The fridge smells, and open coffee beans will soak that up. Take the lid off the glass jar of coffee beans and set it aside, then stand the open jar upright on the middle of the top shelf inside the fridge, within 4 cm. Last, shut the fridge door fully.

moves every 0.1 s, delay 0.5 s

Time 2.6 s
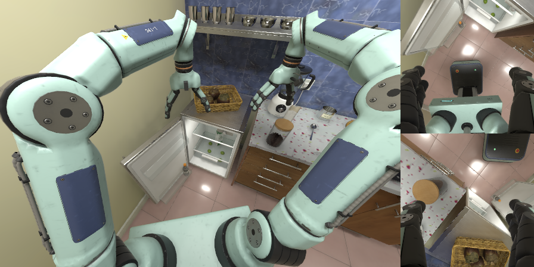C547 R588594381500600500401500483152t500408677i515590678m485590678e588532293 L488593366500600500599500517152t500592677i515409678m485409678e447533288

hold
R501500500502504500500t500504500i500497500m500497500
R504500500504511501500t500505500i500495500m500495500
R506500499507518502500
R507500499509522503500t500504500i500496500m500496500
R507499500510526505500t500504500i500496500m500496500
R507499501511529507500i500496500m500496500
R506498501512531508500t500501500i500501500m500501500
R506497500512531509500t500505502i500496501m500496501
R505495499512531511500t500499500i500499500m500499500
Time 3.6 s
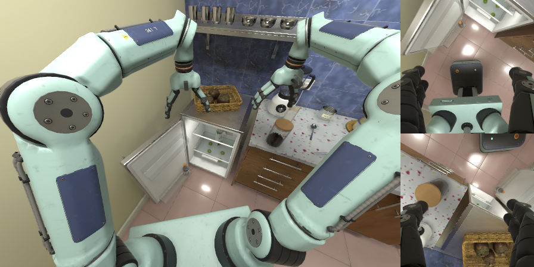C547 R590594381499600509400498506148t500414677i515585678m485585678e589531286 L489593366500600500599500517152t500592677i515409678m485409678e447533288

R505495500512531512500t500501500i500499500m500499500
R505494500512530513500t500509501i500494501m500494501
R505493499511530514500t500500499i500500499m500500499
R506492499511529516500t500503500i500497500m500497500
R506492499511529517500t500495499i500503499m500503499
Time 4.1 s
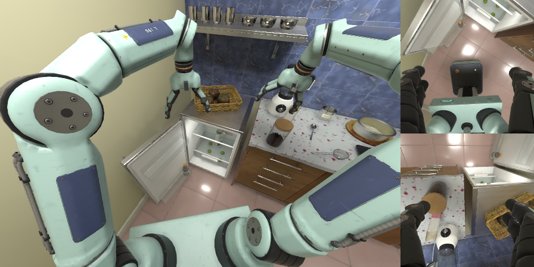C547 R593593382495595531420477555139t500419678i515580679m485580679e589527272 L489593366500600500599500517152t500592677i515409678m485409678e447533288

R507491498511528517500t500497499
R506490497511528517500
R507490496512527518500
R508490495512527519500
R510489494512526520500
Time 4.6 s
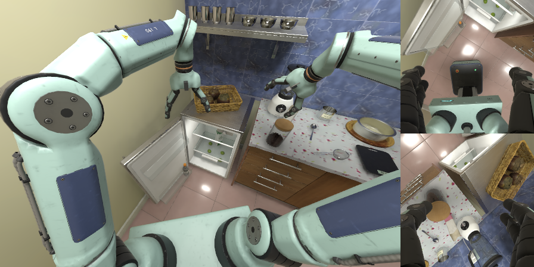C547 R596589383494584553469448579135t500421678i515578679m485578679e588526258 L489593366500600500599500517152t500592677i515409678m485409678e447533288

R510488494512525520500
R511488493512525521500
R512489491512524521500
R513489490513524522500
R514488488514523522500
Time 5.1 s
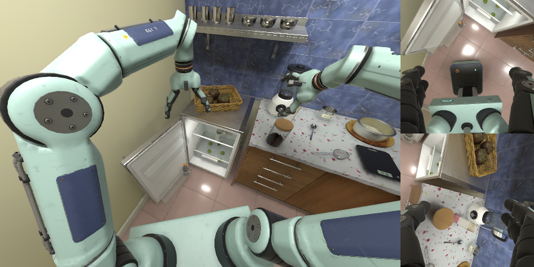C547 R601584381499570572529432567140t500418677i515580678m485580678e584525245 L489593366500600500599500517152t500592677i515409678m485409678e447533288

R514488487514522521500
R514489486514521521500
R513490486513519520500
R513491486513517518500
R512493487512515515500
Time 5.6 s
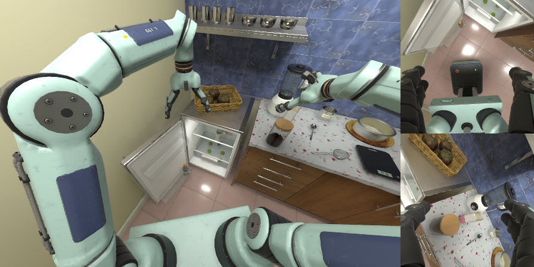C547 R608577377509553584577442528140t500418677i515580678m485580678e576525234 L489593366500600500599500517152t500592677i515409678m485409678e447533288

R511494488510513514500
R509494489509510512500
R508495490508509510500
R505497493506506506500
R502499497
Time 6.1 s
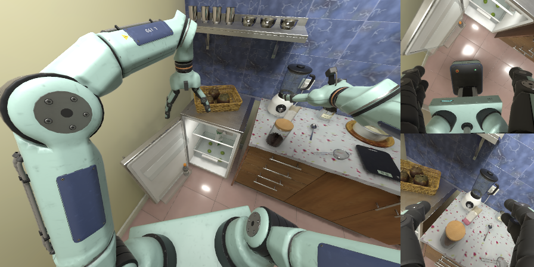C547 R615572370523537590595471487140t500418677i515580678m485580678e570527225 L489593366500600500599500517152t500592677i515409678m485409678e447533288

hold
R500500500499500500500
hold
R500500500500500500500
R500500500
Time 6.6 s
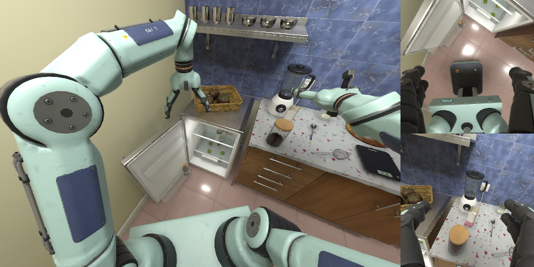C547 R619569366530530590595488472140t500418677i515580678m485580678e570528221 L489593366500600500599500517152t500592677i515409678m485409678e447533288

hold
hold
R499502500 L499503500
R500507500e499507500 L500507500e500507500
R500513500e498514501 L500512500e500514500
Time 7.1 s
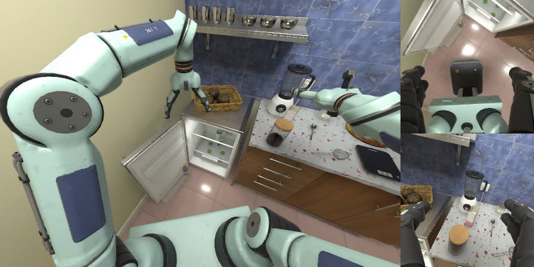C547 R619569366530531590595488472140t500418677i515580678m485580678e569528221 L489593366500600500599500517152t500592677i515409678m485409678e447533288

R500518500e498519500 L500517500e500520500
R500521500e501521500 L500521500e500521500
R500525500e504522499 L500525500e500521500
R500526500e505522500 L500526500e499521500
R500523500e502521500 L500524500e499521500
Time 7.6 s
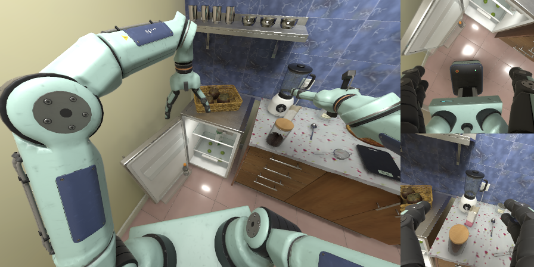C547 R619570366530531590595488472140t500418677i515580678m485580678e569528221 L488593366500600500599500517152t500592677i515409678m485409678e447533288

R500521500e500521500 L500521500e500521500
R500520500e500521500 L500520500e500521500
R500521500e500521500 L500521500e500521500
R500520500e499521500 L500521500e500521499
R500521500e500521500 L499521499e500521499
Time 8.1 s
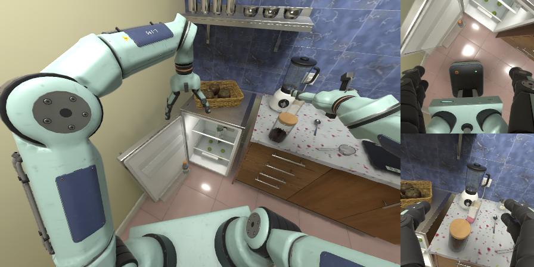C547 R619571366530531590595488472140t500418677i515580678m485580678e571528221 L489595366500600500599500517152t500592677i515409678m485409678e446533288

R500520500e499521500 L500520499e500521500
R500521500e500521500 L500521500e500521500
R500520500e499521500 L500521500e500521500
R500521500e500521500 L500521500e500521500
R500520500e499521500 L500520500e500521500
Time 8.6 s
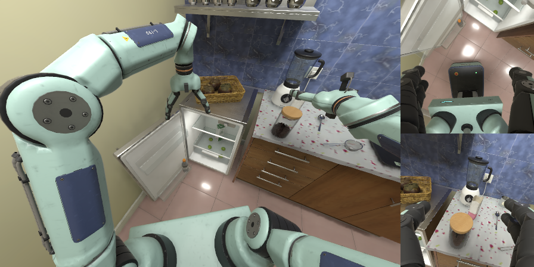C547 R619571366530531590595488472140t500418677i515580678m485580678e571528221 L488595366500600500599500517152t500592677i515409678m485409678e447533288

R500521500e499521500 L500520500e500521500
R500521500e499521500 L500521500e500521500
R500521500e500521500 L500520500e500521500
R500521500e500521500 L500521500e500521500
R500521500e500521500 L500521500e500521500
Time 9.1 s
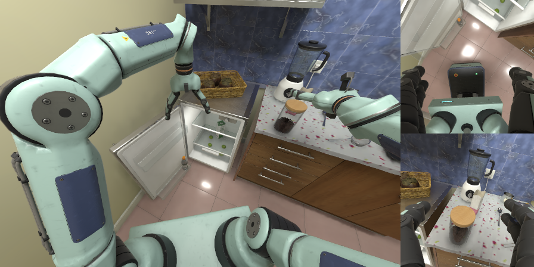C547 R619571366530531590595488472140t500418677i515580678m485580678e571528221 L489595366500600500599500517152t500592677i515409678m485409678e446533288

R500521500e500521500 L500521500e500521500
R500520500e499521500 L500520500e500521500
R500519500e499521500 L500520500e500521500
R499517500e497521500 L499518500e501521500
R499513499e495519500 L500513500e501519500
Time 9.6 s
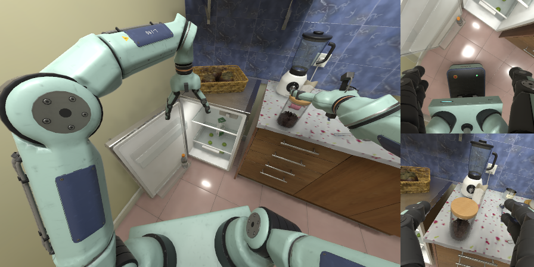C547 R619571366530531590595488472140t500418677i515580678m485580678e571528221 L489595366500600500599500517152t500592677i515409678m485409678e446533288

R500508499e496512500 L500508500e501512500
Re499504500
hold
hold
hold
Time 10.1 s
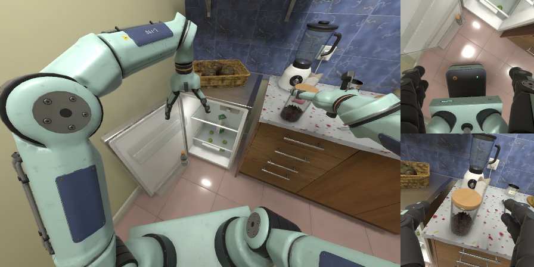C547 R619570366530531590595488472140t500418677i515580678m485580678e569528221 L488593366500600500599500517152t500592677i515409678m485409678e447533288

R503504509500499500500t500504500i500499500m500499500
R507508517500497500500t500507500i500496500m500496500
R510511524500495500500
R511511527500495500500i500496500m500496500
R511511529500496500500t500498500i500499500m500499500
R510510528500496500500t500506502i500494501m500494501
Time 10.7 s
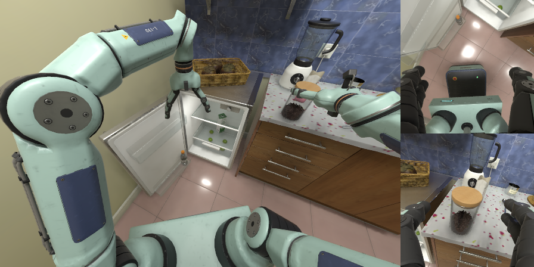C547 R619569366530531590595488472140t500418677i515580678m485580678e571528222 L489593366500600500599500517152t500592677i515409678m485409678e447533288

R509507526t500499500i500499500m500499500
R507504523t500503500i500498500m500498500
R505503520500499500500t500511501i500492501m500492501
R504502516t500499500i500501500m500501500
R503501509t500506500i500495500m500495500
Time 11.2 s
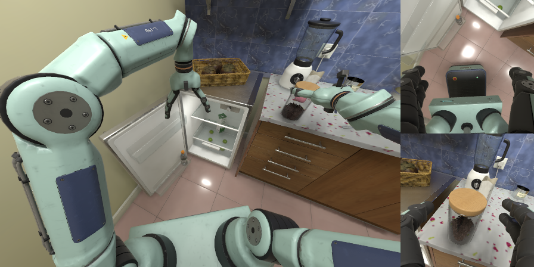C547 R624575379523531592597488480129t500424677i515575678m485575678e590530233 L489593366500600500599500517152t500592677i515409678m485409678e447533288

Rt500493499i500504499m500504499
Rt500496499m500503499
hold
hold
R500500501t500505500i500498500m500497500
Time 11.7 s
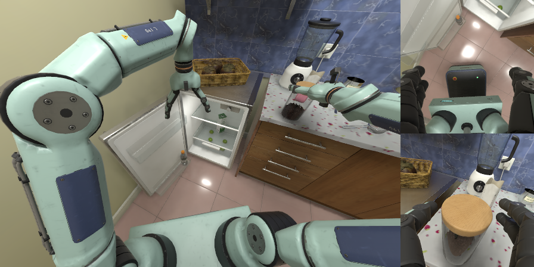C547 R627577390520531593598489483118t500430678i515570679m485570679e595530243 L488593366500600500599500517152t500592677i515409678m485409678e447533288

Rt500509500i500494500m500494500
Rt500512500i500491500m500490500
R500499499t500509500i500489500m500489500
Ri500489500m500488500
R500499499t500503500i500489500m500489500
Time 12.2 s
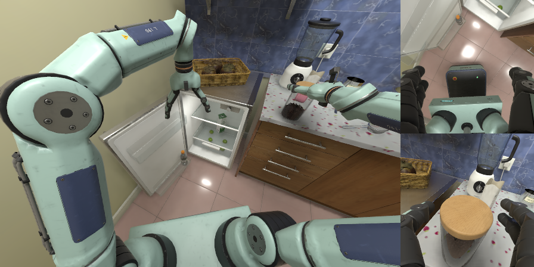C547 R627577391520531593598489482124t500426677i515573678m485573678e596530243 L489593366500600500599500517152t500592677i515409678m485409678e447533288

Rt500504500i500496500m500495500
Rt500506500i500496500m500501500
Rt500499500m500497500
R500499500t500509500i500490499m500488499
R500496500t500518499i500483499m500480499
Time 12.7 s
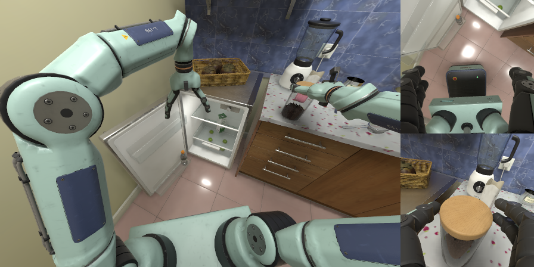C547 R627577390520531593598489482097t500439677i515558678m485558678e596530242 L489593366500600500599500517152t500592677i515409678m485409678e447533288

R499491500t500523498i500482498m500479498
R499485500t500524498i500483498m500474498
R500483500m500474498
R500483500t500516498i500498500m500477498
R500484500t500510499i500506501m500481499
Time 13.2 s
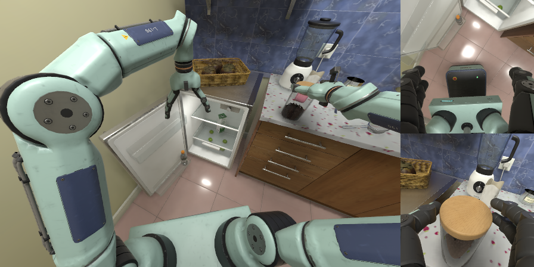C547 R627576390520531593598489483088t500441677i515548678m485556678e595530242 L488593366500600500599500517152t500592677i515409678m485409678e447533288

R500490499t500506500i500509502m500483500
Rt500504500i500509501m500485499
Rt500503500i500507501m500487500
Ri500505500
Rt500507500i500502500m500487499
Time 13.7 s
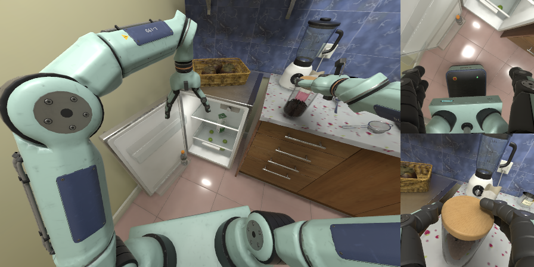C547 R627569391520531593598489483080t500444677i515534676m485558678e590528242 L489593366500600500599500517152t500592677i515409678m485409678e447533288

Rt500509500i500499500m500486499
Rt500511500i500497500m500485499
R500502500t500512500 L503500500501501499500t500496500i500504500m500504500
R500508500 L510500501504503497500t500493500i500507500m500507500
R499514500t500510500m500486499 L517501503507506495500t500490500i500510500m500510500
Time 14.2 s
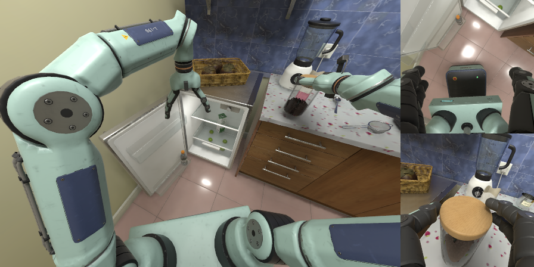C547 R627568390520531593598489483087t500441676i515544678m485556678e590528242 L488593366500600500599500517152t500592677i515409678m485409678e447533288

R499516499t500509500i500501500m500487499 L522502503509508493500t500490500i500510500m500510500
R499515499 L526502504511509492500t500495501i500501500m500501500
R500511499t500508500 L530502504513510491500t500492503i500506502m500506502
R500507500i500501500m500488500 L532502504514511490500t500503500i500501500m500501500
R500502500 L532503504514512490500t500500499i500503500m500503500
L532503505513512490500t500500498i500501499m500501499
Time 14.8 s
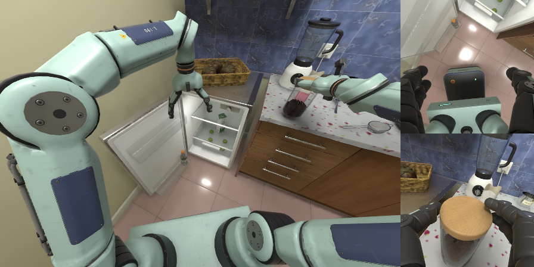C547 R627572391520531593598489482085t500441676i515542678m485556678e593529242 L494593367505600507599494511143t500583677i515418678m485418678e445532285

L532503506513512490500t500497499i500502499m500502499
R500501500t500509500m500486499 L532503506514511490500t500497500i500501500m500501500
L532503506514511490500t500487502i500510502m500510502
Ri500499500 L532504506514512489500t500499500i500501500m500501500
L532504506514512489500t500494501i500505501m500505501
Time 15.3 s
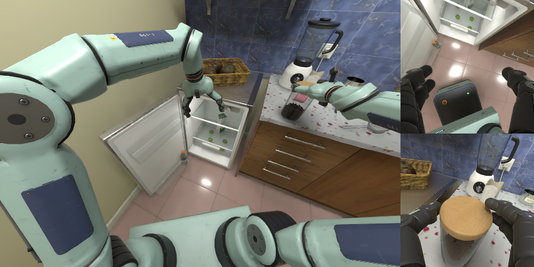C547 R627576390520531593598488482086t500441676i515543678m485556678e596530242 L510595370524594526597479488134t500580678i515423679m485423679e441529280

L533504506514511490500t500506498i500496498m500496498
L534504507513511490500t500504499i500497499m500497499
L534505507513512490500
Rt500508500i500501500m500488500 L533505508514512490500
L535506507514512490500
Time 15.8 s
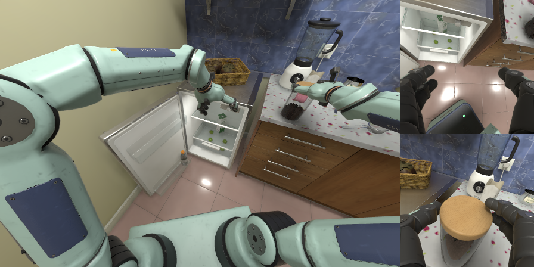C547 R627576390520531593598488483085t500441676i515542678m485556678e596530242 L528596373546579540587469462120t500572678i515429679m485429679e438529280

L535505508513512489500
L535505508513512489500
L536505509514512489500
Rt500509500m500486499 L537505508514511490500
L536505509513511490500
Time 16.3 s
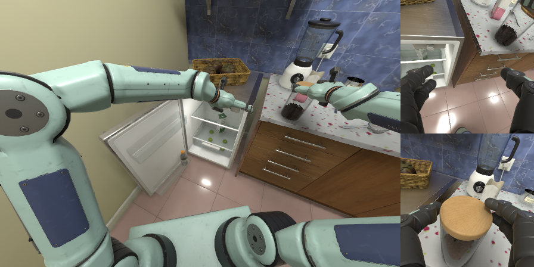C547 R627576390520531593598489482085t500441676i515542678m485556678e596530242 L547598377567560545571468437128t500576677i515426678m485426678e436535290

L535504508512511490500
Rm500487499 L531505508511510491500
L529504507511509491500
L527504506510509492500
L524504507509508493500
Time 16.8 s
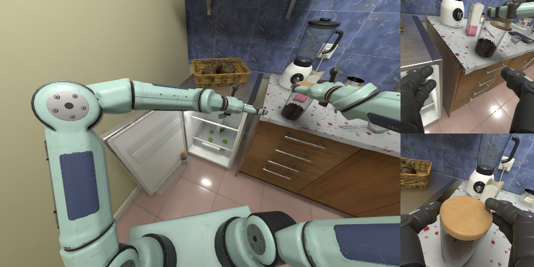C547 R627576390520531593598489482086t500441676i515543678m485556678e595530242 L566600381584537540551475417128t500576677i515426678m485426678e434552312

L523503506508507493500
L525503506508507493500
Rt500508500 L528504507508506494500
L531504507507506494500
L536503506506506495500
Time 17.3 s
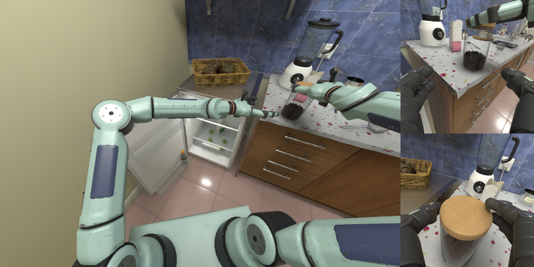C547 R627576390520531593598488482086t500441676i515543678m485556678e595530242 L582601384594517530532486406128t500576677i515426678m485426678e436580330

L540505508505504496500
L543504507503502497500
L542504506
L536502506
L531501505
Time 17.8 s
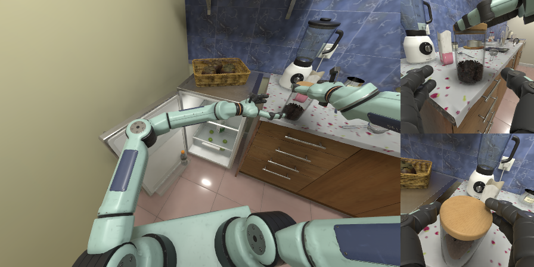C547 R627576390520531593598488482086t500441676i515543678m485556678e595530242 L597602387598504520520497402128t500576677i515426678m485426678e450610339

L526501504
L521501503
L515500502
hold
hold
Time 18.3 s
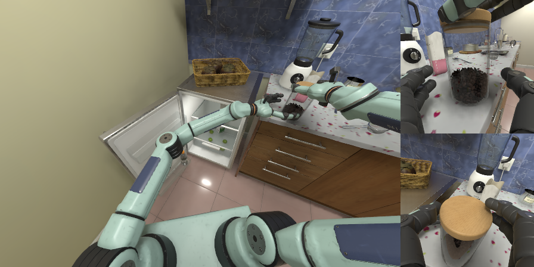C547 R627576390520531593598488482086t500441676i515543678m485556678e595530242 L618604391599500516516500401128t500576677i515426678m485426678e476619335

hold
hold
L502500500t500497500i500501500m500501500
L503500500t500494500i500504500m500504500
Lt500491500i500508500m500508500
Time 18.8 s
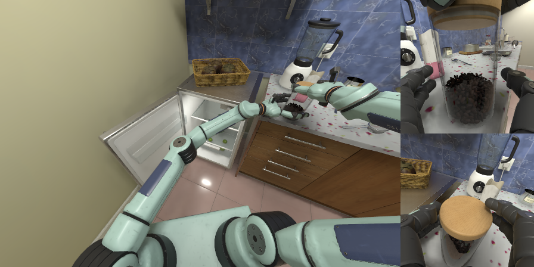C547 R627576390520531593598488482086t500441676i515543678m485556678e595530242 L626605392599500517517500401128t500576677i515426678m485426678e484619331

Lt500490500i500510500m500510500
L500500500t500492500i500511500m500511500
Lt500494500i500511500m500511500
Lt500495500i500512500m500512500
Lt500495500i500512500m500512500
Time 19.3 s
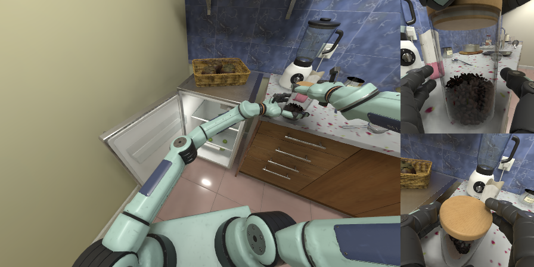C547 R627576390520531593598488482086t500441676i515543678m485556678e595530242 L626605392599500517517500401122t500572677i515428678m485428678e486619331

Lt500494500i500505500m500505500
Lt500499500i500502500m500502500
Lt500489500i500509499m500509499
Lt500479500i500518499m500518499
Lt500476498i500520498m500520498
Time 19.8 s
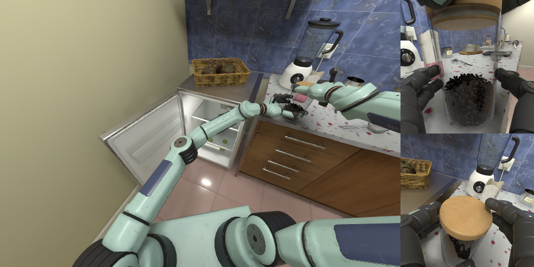C547 R627576390520531593598488482086t500441676i515543678m485556678e595530242 L626605392599500517517500401096t500562677i515443678m485443678e486619331

Lt500474498i500524498m500524498
R500499501 Lt500474497
L500501500
R500497500
R500495500
R500492500
R500490500
R500490500
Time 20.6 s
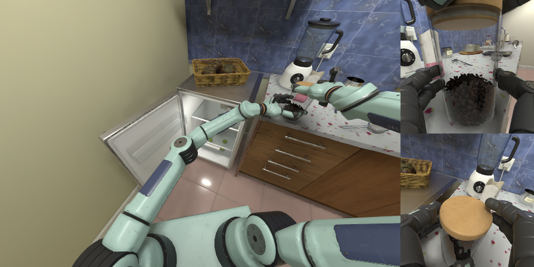C547 R627576390520531593598488483086t500441676i515543678m485556678e595530242 L626605392599500517517500401092t500559677i515445678m485445678e486619331

R500490500
R499492500500500500500m500491500
R499492501t500501500i500507500m500503501
R500491500t500498500i500509500m500508501
R500493500
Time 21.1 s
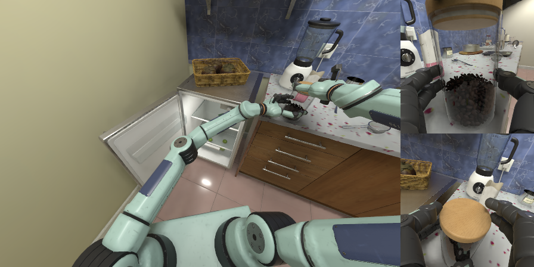C547 R627573390521531593598488482084t500442676i515543678m485555678e593529242 L626605392599500517517500401092t500560676i515445678m485445678e486619331

Rm500504500
hold
hold
L500500500
hold
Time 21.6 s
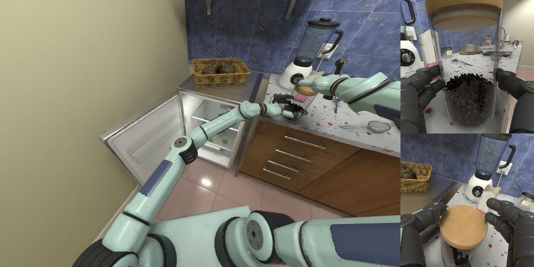C547 R628569390521531593598488482079t500448677i515549678m485550678e590528242 L626605392599500517517500401092t500560676i515445678m485445678e486619331

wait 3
R499501499t500498500i500503500m500502500
R498502498t500494500i500506500m500505500
R498503499t500491500i500509500m500509500
R499503500t500489500i500511500m500511500
R500503500t500489500i500511500m500511500
R500502500i500508500m500508500
R500503500
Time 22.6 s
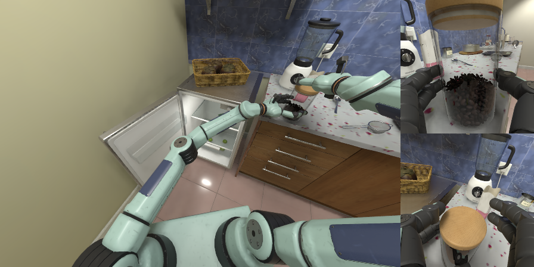C547 R627569390521531593598488482084t500446677i515552678m485553678e590528242 L626605392599500517517500401092t500560676i515445678m485445678e485619331

R500504500
R500505500
R499507500
R500509500
R500509500
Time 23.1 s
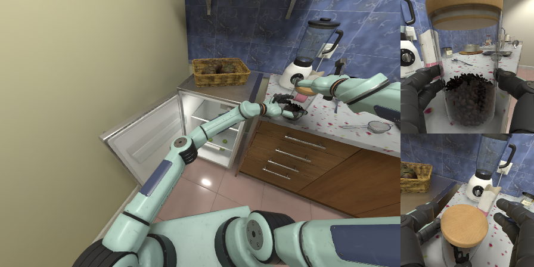C547 R627570390521531593598488482112t500432677i515566678m485566678e591528242 L626605392599500517517500401092t500560676i515445678m485445678e485619331

R500509500
R499508500
R500505500
R500503499
hold
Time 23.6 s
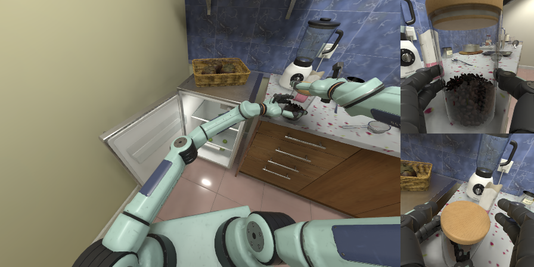C547 R627574390521531593598488482113t500431677i515567678m485567678e594529242 L626605392599500517517500401092t500560676i515445678m485445678e485619331

hold
hold
R500500501t500507500i500496500m500497500
R500500502t500510500i500492500m500494500
R500500501t500513500i500489500m500491500
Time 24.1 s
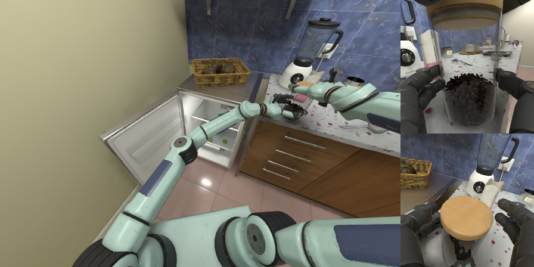C547 R627577390521531593598488482113t500431677i515567678m485567678e595530242 L626605392599500517517500401092t500560676i515445678m485445678e485619331

Ri500489500m500489500
R500499499i500489500m500489500
Rt500491500i500488500m500501500
Ri500488500
Rt500493500i500488500
Ri500488500
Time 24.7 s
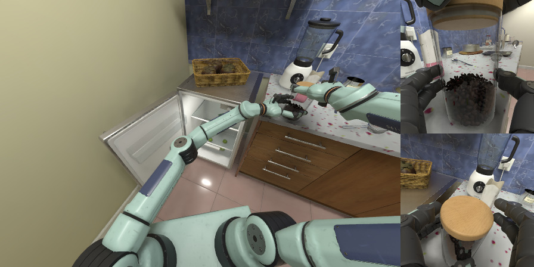C547 R627577390521531593598488482094t500442677i515557678m485560678e595530242 L626605392599500517517500401092t500560676i515446678m485445678e486619331

Rt500515500i500496500m500492500
Rt500506500m500499500
Rt500507500i500499500m500497500
Rt500504500i500496500m500496500
Rt500515499i500488498m500488499
